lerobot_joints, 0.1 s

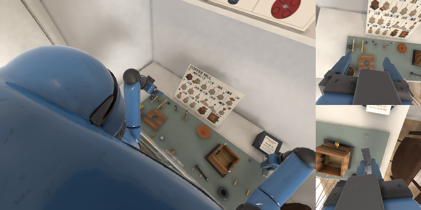R joints 10 19 86 0 -104 -28, 542 -296 172, 1 0 -100, 31 -95 1, 20. L joints 40 1 132 25 -106 -32, 438 396 330, 57 -5 -82, -9 -100 0, 94. Torso joints 779. Base. Camera 82 47 932, 40 37 -84, 67 -74 0
{"right_j1.pos": 9.7, "right_j2.pos": 18.5, "right_j3.pos": 86.0, "right_j4.pos": -0.1, "right_j5.pos": -104.1, "right_j6.pos": -27.6, "right_grip.pos": 21, "left_j1.pos": 39.8, "left_j2.pos": 1.1, "left_j3.pos": 132.5, "left_j4.pos": 24.7, "left_j5.pos": -105.9, "left_j6.pos": -32.0, "left_grip.pos": 100, "t1.pos": 779.4, "forward.pos": 0.0, "left.pos": 0.0, "turn_left.pos": 0.0}

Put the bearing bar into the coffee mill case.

{"right_j1.pos": 2.6, "right_j2.pos": 13.5, "right_j3.pos": 92.5, "right_j4.pos": 0.0, "right_j5.pos": -105.6, "right_j6.pos": -43.8, "right_grip.pos": 15, "left_j1.pos": 39.7, "left_j2.pos": 1.1, "left_j3.pos": 132.5, "left_j4.pos": 24.6, "left_j5.pos": -105.9, "left_j6.pos": -31.9, "left_grip.pos": 100, "t1.pos": 779.5, "forward.pos": 0.0, "left.pos": 0.2, "turn_left.pos": 0.0}
